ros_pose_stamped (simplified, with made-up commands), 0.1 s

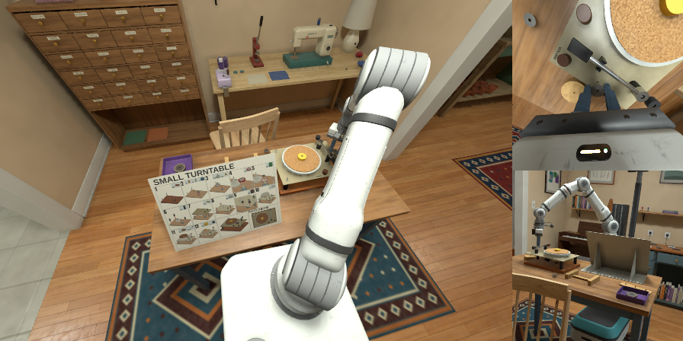R 534 -331 925, 0 0 -100, 72 70 0, 24. Base. Head -11 51. Camera -2 136 1546, 61 -11 -78, -18 -98 0
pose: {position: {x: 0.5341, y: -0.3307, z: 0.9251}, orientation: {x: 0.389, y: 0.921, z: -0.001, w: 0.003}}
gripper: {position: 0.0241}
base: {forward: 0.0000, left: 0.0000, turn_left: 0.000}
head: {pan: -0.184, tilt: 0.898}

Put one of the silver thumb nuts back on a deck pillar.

pose: {position: {x: 0.5352, y: -0.3309, z: 0.9230}, orientation: {x: 0.389, y: 0.921, z: -0.001, w: 0.003}}
gripper: {position: 0.0000}
base: {forward: 0.0001, left: 0.0000, turn_left: 0.000}
